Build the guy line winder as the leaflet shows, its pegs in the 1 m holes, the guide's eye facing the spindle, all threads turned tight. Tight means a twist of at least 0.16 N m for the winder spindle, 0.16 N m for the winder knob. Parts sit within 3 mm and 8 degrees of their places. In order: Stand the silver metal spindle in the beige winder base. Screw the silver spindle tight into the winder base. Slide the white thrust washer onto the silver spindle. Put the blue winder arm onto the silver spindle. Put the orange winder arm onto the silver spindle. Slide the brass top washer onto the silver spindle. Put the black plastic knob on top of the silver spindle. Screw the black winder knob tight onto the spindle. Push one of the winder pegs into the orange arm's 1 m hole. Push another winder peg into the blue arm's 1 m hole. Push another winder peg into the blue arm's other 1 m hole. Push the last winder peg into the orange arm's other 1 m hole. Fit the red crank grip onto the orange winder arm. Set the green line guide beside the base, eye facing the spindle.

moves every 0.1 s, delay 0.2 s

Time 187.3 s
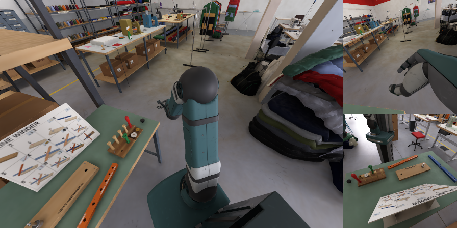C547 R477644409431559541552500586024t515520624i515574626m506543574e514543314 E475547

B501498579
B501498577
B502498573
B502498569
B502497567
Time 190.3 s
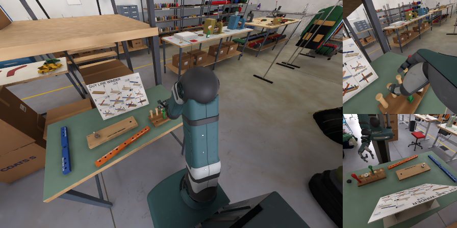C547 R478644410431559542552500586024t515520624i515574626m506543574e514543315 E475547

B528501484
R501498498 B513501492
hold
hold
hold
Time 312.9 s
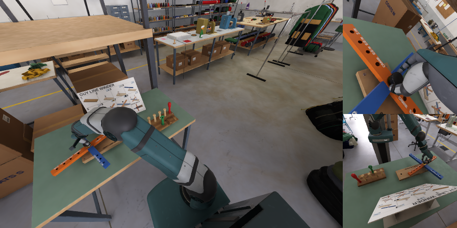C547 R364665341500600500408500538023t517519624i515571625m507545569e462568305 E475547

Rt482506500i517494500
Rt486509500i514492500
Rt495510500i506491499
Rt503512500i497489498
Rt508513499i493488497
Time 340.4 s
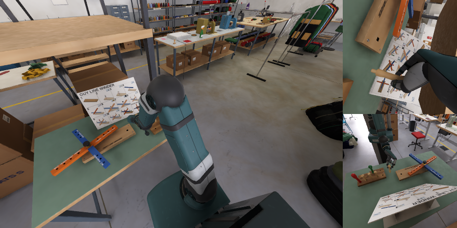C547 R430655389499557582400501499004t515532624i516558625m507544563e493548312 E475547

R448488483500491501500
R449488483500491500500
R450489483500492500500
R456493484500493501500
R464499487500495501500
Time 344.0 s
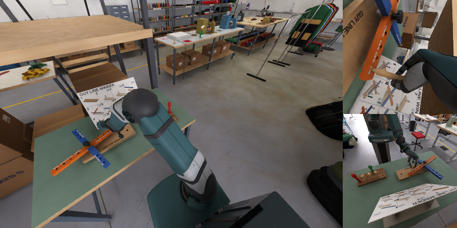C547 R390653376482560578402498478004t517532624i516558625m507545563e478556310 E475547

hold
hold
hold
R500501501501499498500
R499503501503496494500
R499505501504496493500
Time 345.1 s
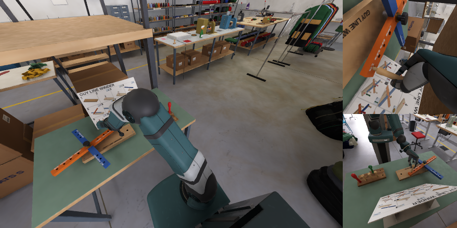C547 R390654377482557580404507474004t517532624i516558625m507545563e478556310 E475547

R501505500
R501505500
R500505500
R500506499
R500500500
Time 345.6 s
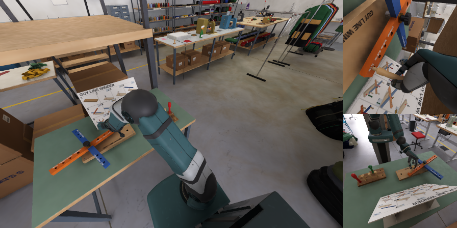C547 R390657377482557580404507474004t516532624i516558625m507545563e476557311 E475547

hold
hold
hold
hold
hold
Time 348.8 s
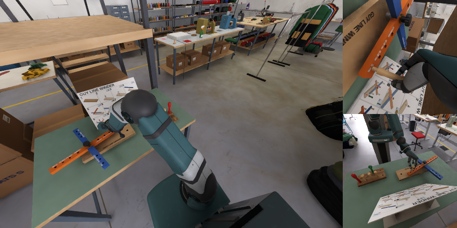C547 R390657376482557580404507473004t515532624i516558625m507545563e477557311 E475547

R500500500
R500495499
R500490499t504511497
R500488500
R501490500
R500493501
hold
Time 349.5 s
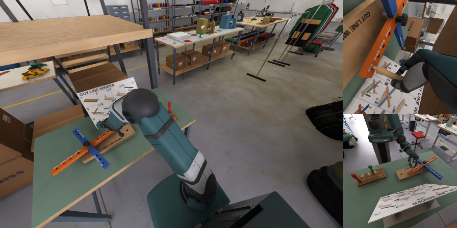C547 R390653376482558580404507473004t517532624i516558625m507545563e479555309 E475547

hold
Rt500511497
R501501499501500500500
R502502498503498499500
R503503498504497499500
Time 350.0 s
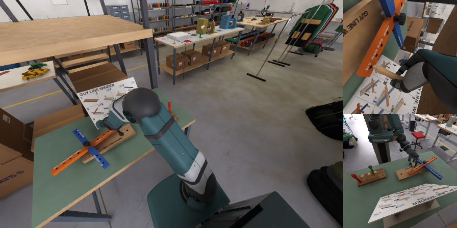C547 R390652376482557580404507473004t517532624i516558625m507545563e479555309 E475547

R503504499504498499500
R502506499
R501506500501499500500
R501505500
R501505500
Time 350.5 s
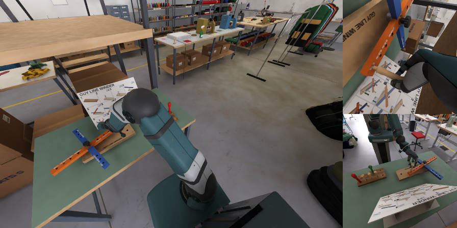C547 R391655375480553582405510471004t517532624i516558625m507545563e478556310 E475547

R500505500500500500500
R500505500
R500505500
R500506500
R500506500
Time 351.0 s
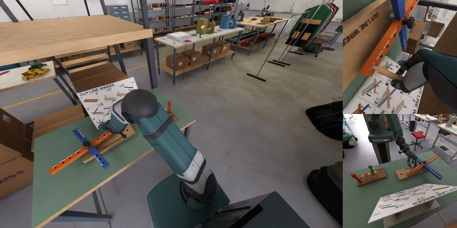C547 R391657375480553583405510471004t516532624i516558625m507545563e477557310 E475547

R500499500
Rt500509497i501492497
Rt500507498
hold
Ri501494498
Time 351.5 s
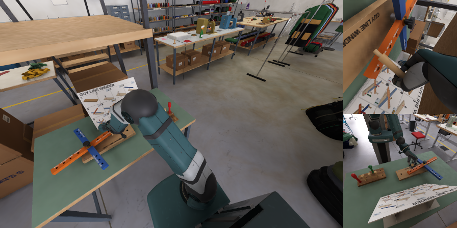C547 R391657375480553583405510471000t516539622i517550623m507545562e477557311 E475547

Rt500506498
R499500501t500503500i500497500
R495500504
R490500508t500504499
R484500511t500505498i501495498
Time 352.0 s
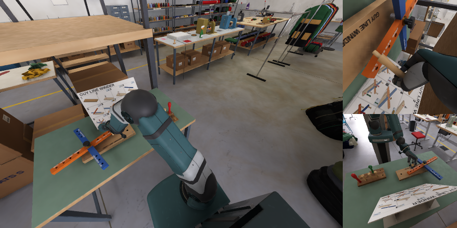C547 R390657376480553583405510471000t516538623i517550624m507545562e476557311 E475547

R479500513t500506498i501494498
R476499512
R474499511500499500500
R473500509t501507498i501494497
R472500507500499500500t501506499i501495498
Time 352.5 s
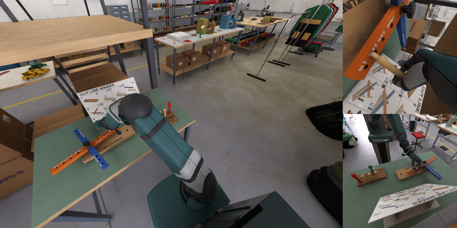C547 R379657383480553582405511470000t515538623i517550624m507545562e471564314 E475547

R471500505500498501500
R471499503501498501500t501507498i501494498
R471499501500498500500t501508497i501492497
R470500498500497500500t501505498i501494498
R471500496t500506498i501493498
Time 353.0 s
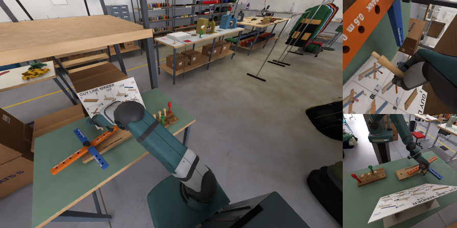C547 R363657386477553582406510467000t516539623i517550624m507545562e464573316 E475547

R472500494500497500500t501508498i502492497
R472499492500497500500t500506498i501494497
R472500490500497501500i501494498
R472500488500497501500t501507498
R474500487501496500500
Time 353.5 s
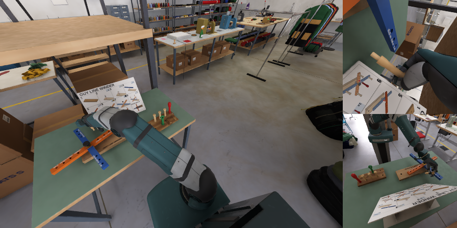C547 R348657383473553580408510463000t516539623i517550624m507545562e457584316 E475547

R478499487501497500500i501493497
R482499487500497501500
R487500490
R492500494
R497500497500499500500
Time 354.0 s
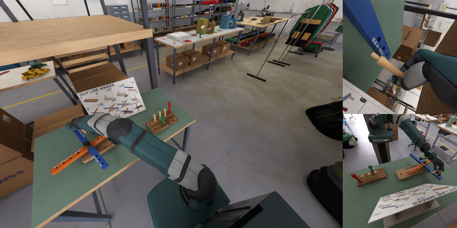C547 R337657377469553579410510458000t516538624i517550624m507545562e452591314 E475547

hold
R500499499
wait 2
Rt501506498i501495498
Rt500503499i500498499
Rt500499500i500501500
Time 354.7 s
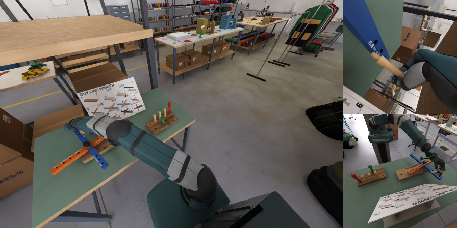C547 R336657376468553579410510457000t516538624i517550624m507545562e452592313 E475547

Rt500497500i500503500
Rt500495500i500504500
Rt500493500i499509500m500499504
Ri499509501
Rt500497501i499507501m500499508
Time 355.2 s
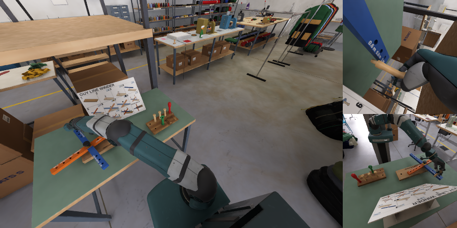C547 R336657376468553579410510457001t516534624i517554624m507545563e452592313 E475547

Rt500500501i499504501m500500505
Rm499500504
Rm499500502
Rm500500502
Rm500500502
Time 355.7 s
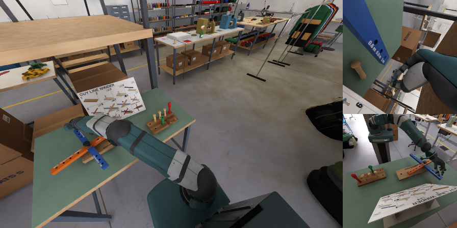C547 R336657376468553579410510457007t515531625i516562625m506544571e452592313 E475547

Rm500500502
Rm500500502
hold
Rm500500501
R502496495
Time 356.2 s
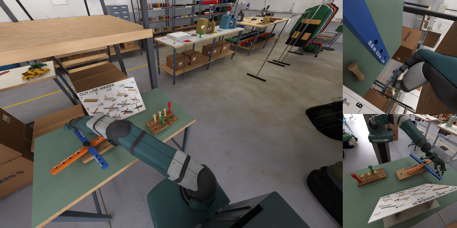C547 R336657376468553579410510457007t515531625i516562625m506544574e452592313 E475547

R505492488
R510489483497500501500
R514488481494502502500
R515492487490505504500
R515498495487508506500
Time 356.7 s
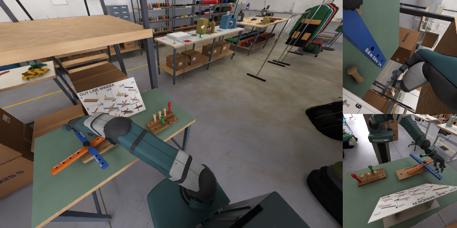C547 R340653369468556577410507457007t515531625i516562625m506544574e455582310 E475547

R515502500486510506500
R515502501486510506500
R515502500486510506500
R515503500486510506500
R514502501486510506500
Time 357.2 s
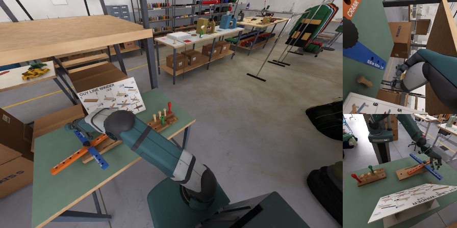C547 R348654367473571566404487475007t515531625i516562625m506544574e459575310 E475547

R515502501486510506500
R515502501487510506500
R515503501487510507500
R515503501486510507500
R515503501486510507500
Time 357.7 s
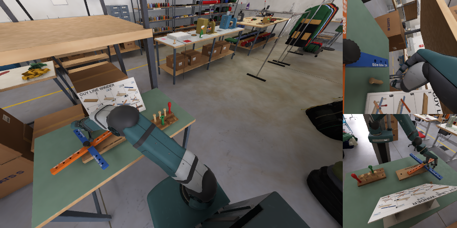C547 R356656367475582551404472499007t515531625i516562625m506544574e463570310 E475547

R515503501487510507500
R515502501487510507500
R516503500487510506500
R516503501487510507500
R515503501487511507500
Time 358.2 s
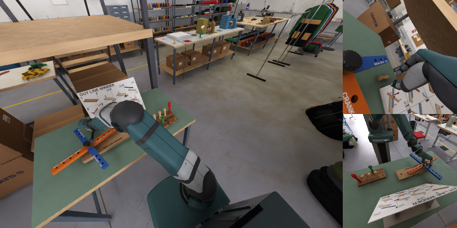C547 R364658366472590534411463525007t515531625i516562625m506544574e467566311 E475547

R515504501487510507500
R516503501487510507500
R516503500487510507500
R516504500487510507500
R516504501487511508500
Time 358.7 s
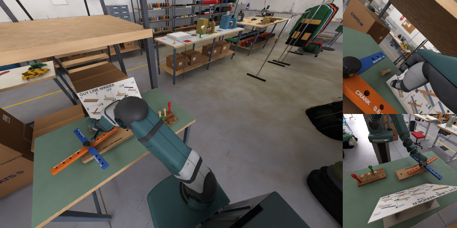C547 R372659365464592517424461551007t515531625i516562625m506544574e470563311 E475547

R516503501487511508500
R515503501488510507500
R509503500493506504500
R503501501
R501500501
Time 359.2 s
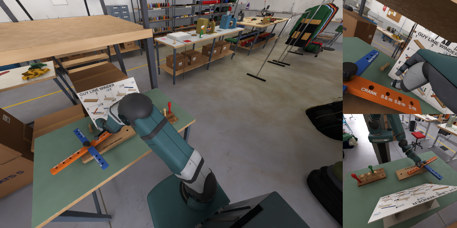C547 R379661365454589505439465572007t515531625i516562625m506544574e473561312 E475547

R501500500500500500500
hold
R500500500499501500500
R506501500495504503500
R512503500491508506500
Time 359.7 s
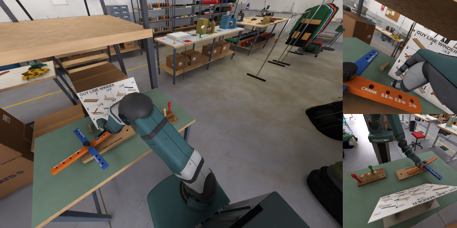C547 R379661365454589504440466572007t515531625i516562625m506544574e473561312 E475547

R516504500488510508500
R516504500487511508500t500501500i500499500
R516504500488510508500
R516504500488510508500
R516505500488511508500
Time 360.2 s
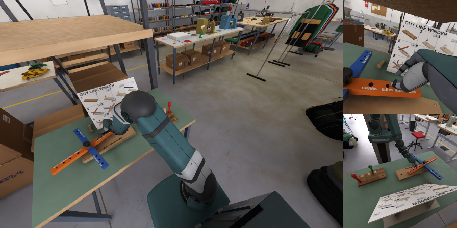C547 R387663365442582496459475588006t516532625i516562625m506544574e476559313 E475547

R516505500488511509500
R516505499488511509500
R516505499488510508500
R514510500489509507500
R512516500491508506500
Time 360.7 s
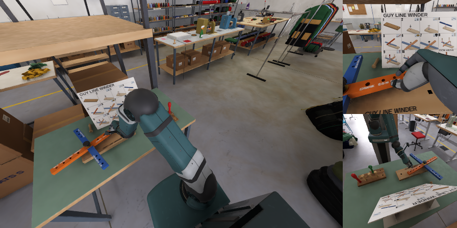C547 R395665364429569491480492598005t516532625i516561625m506544574e478558314 E475547

R506518501495505504500
R500516502
R494511506
R490506509
R487502513
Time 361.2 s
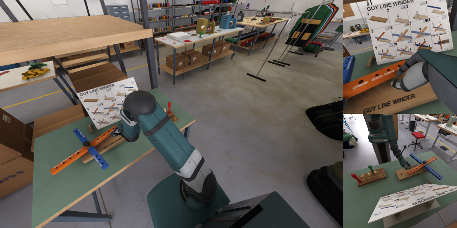C547 R396673365424564491488500599005t516532625i516561625m506544574e474563318 E475547

R485500516
R483499516
R482500515
R482500513
R484500511
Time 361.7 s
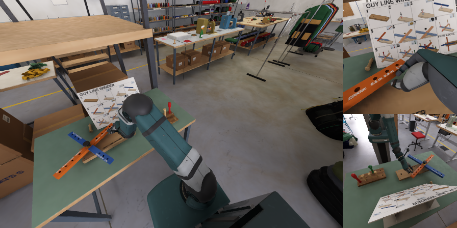C547 R387673373424564491488499599005t516532625i516561625m506544574e471568320 E475547

R487499508
R491499506500500500500
R494499504
R495500503
hold
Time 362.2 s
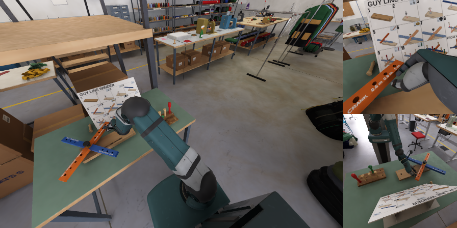C547 R381673377424564490487500599005t516532625i516561625m506544574e469572321 E475547

hold
hold
R502494500
R504487499
R505478499
